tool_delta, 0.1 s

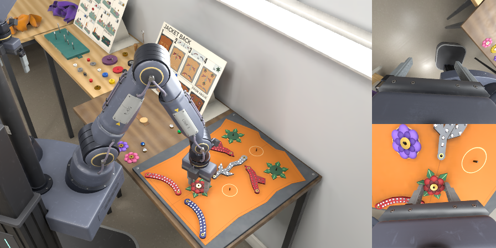R 44 1054 834, 0 100 0, 83 0 -56, 54. L -668 827 1230, 0 100 0, 96 0 -29, 110. Base. Camera 1086, 0 68 74, 100 0 0

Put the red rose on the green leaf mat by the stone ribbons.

R500500501500500500514 L500500500 B500500500
